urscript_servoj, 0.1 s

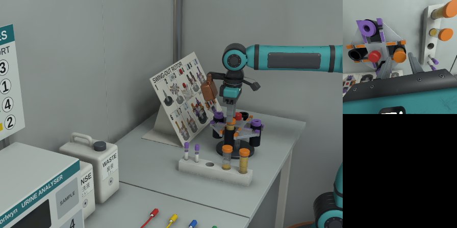R joints -22 -18 111 0 87 7, 439 156 1015, 0 0 -100, -26 97 0, 45. Camera -252 1646 1730, 49 -77 -40, -84 -54 1
servoj([-0.3906, -0.3174, 1.9340, 0.0004, 1.5214, 0.1307])
rq_move(151)

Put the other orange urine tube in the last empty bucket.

servoj([-0.4412, -0.3283, 1.9000, 0.0004, 1.5672, 0.1813])
rq_move(128)
